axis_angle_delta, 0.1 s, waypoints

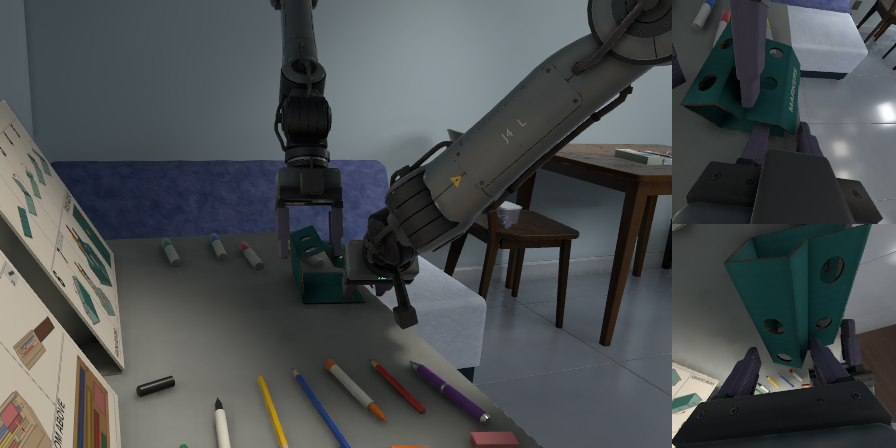R 81 -98 78, 13 43 -89, -95 30 1, 68. L 11 -51 29, -23 -73 -64, -95 31 -1, 40. Base. Camera 483 683 362, -48 -84 -26, -88 48 6

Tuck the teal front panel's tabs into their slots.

right position: 0.1 0.0 0.0; rotation: -0.53 -0.45 0.72 0.5
left position: 1.0 0.1 0.8; rotation: 0.01 0.11 0.99 0.1
base: 0.0 0.0 0.0
